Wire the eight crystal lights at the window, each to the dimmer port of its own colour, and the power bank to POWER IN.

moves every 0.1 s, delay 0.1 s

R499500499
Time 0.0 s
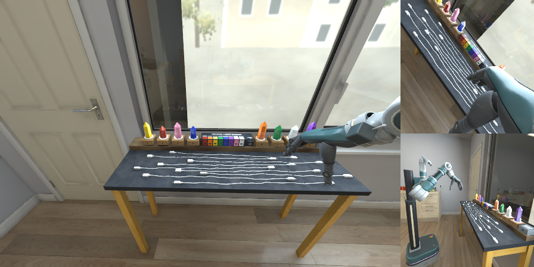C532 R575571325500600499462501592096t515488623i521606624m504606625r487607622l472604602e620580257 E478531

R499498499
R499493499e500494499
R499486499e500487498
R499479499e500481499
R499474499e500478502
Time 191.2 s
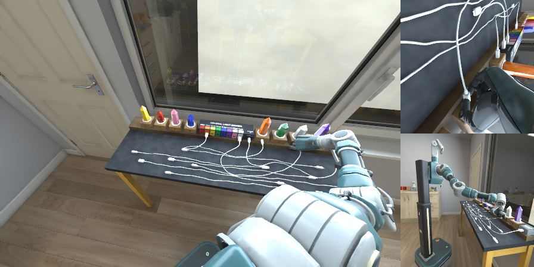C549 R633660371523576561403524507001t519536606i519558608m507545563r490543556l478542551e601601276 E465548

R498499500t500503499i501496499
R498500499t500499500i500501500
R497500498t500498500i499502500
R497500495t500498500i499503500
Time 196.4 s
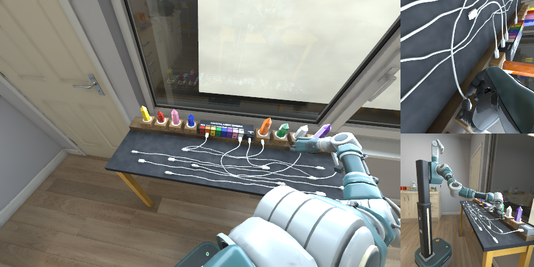C549 R632658366528578556404523515003t517534607i518560608m506544574r490540565l479540558e603601267 E465548

R498490496t500501500l500500501
hold
Rt501500500
Ri500499499
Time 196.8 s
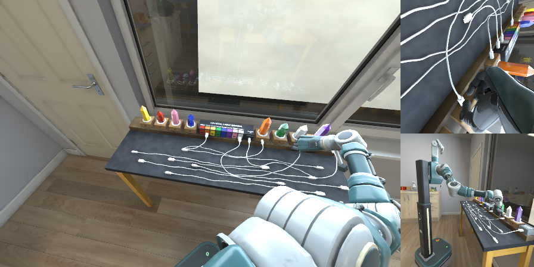C549 R632655365528578556404523515002t517535607i518560608m506544574r490540566l478540559e604601266 E465548

hold
R496495496t500494500i499505500
R493488492t500493500i499506500
R482485491498504503500
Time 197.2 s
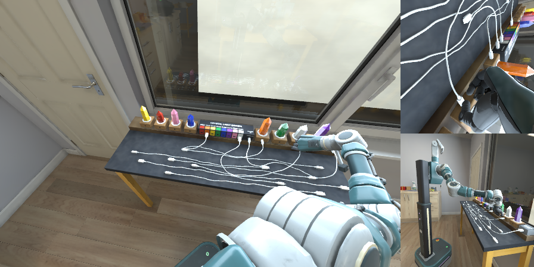C549 R631653363528578556404523515009t517530607i518564608m506544574r490540566l478540559e604601263 E465548

R466488496497508507500t500498500e501500487
R452493501495511509500i500501500
R445496505495512510500
R443498506495513511500
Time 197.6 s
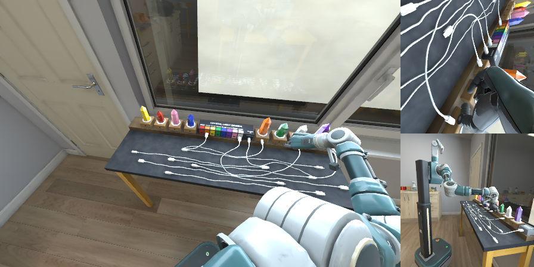C549 R612650363526585545405514529012t517528607i517566608m506544574r490540566l478540559e604601258 E465548

R443499506495513511500
R443499506495513511500
R443499506495513511500
R443499506495513511500
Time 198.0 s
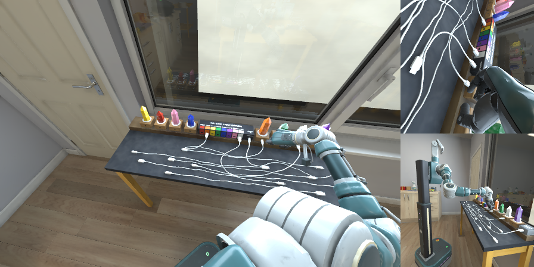C549 R590650365521592534411503545012t517528607i517566608m506544574r490540566l478540559e602605258 E465548

R443498506495512510500
R443499505494512510500
R443499505495512511500e492509514
R443499505495513511500
